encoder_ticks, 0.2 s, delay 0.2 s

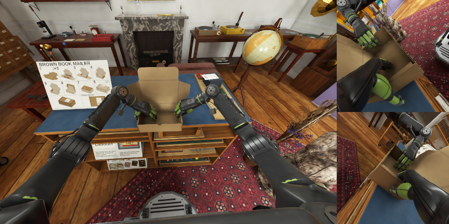R joints 46 27 -34 75 83 -80 -67, 540 -124 878, 11 15 -98, 1 99 15, 5, tips 15 55 122, 21 74 125, 4 75 124, -12 75 121, -27 78 109. L joints 53 21 -42 68 74 -84 -67, 549 103 860, 9 5 -99, 7 100 5, 96, tips 16 9 123, 21 -105 124, 5 -103 125, -13 -107 121, -28 -104 102. Torso joints 419. Base. Head -4 47. Camera 101 -7 1392, 68 -5 -73, -7 -100 0
2577,2354,1661,2903,2989,1136,1289,5,15,55,122,21,74,125,4,75,124,-12,75,121,-27,78,109,2650,2282,1575,2827,2890,1089,1288,96,16,9,123,21,-105,124,5,-103,125,-13,-107,121,-28,-104,102,419,0,0,2048,2003,2582

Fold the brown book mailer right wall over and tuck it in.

2556,2360,1660,2945,2921,1230,1232,0,16,61,120,21,73,125,4,76,124,-12,73,121,-28,78,109,2688,2245,1558,2724,2866,1096,1261,95,16,8,124,21,-106,125,5,-99,127,-13,-107,121,-28,-104,102,418,0,0,2048,2004,2582
